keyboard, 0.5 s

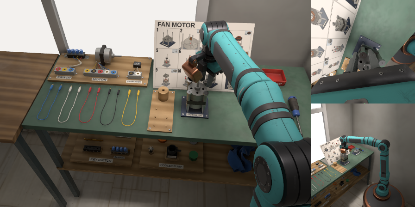R 194 750 789, 0 100 0, 55 0 -83, 30. Camera 882, -1 75 67, 100 1 0

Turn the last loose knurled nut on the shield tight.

> q1 x30
